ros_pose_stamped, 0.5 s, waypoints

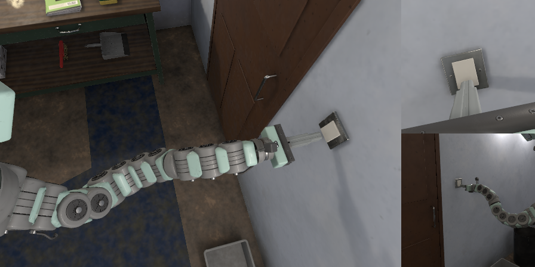R 891 -179 1275, 98 -21 0, -21 -98 0, 0. Base. Camera 460 -243 1916, 20 31 -93, 89 -44 4
pose: {position: {x: 0.8914, y: -0.1794, z: 1.2747}, orientation: {x: 0.705, y: -0.075, z: 0.701, w: 0.077}}
gripper: {position: 0.0000}
base: {forward: 0.0000, left: 0.0000, turn_left: 0.000}

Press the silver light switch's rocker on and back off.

pose: {position: {x: 0.9128, y: -0.1845, z: 1.2733}, orientation: {x: 0.704, y: -0.075, z: 0.702, w: 0.076}}
gripper: {position: 0.0003}
base: {forward: -0.0001, left: 0.0000, turn_left: 0.000}
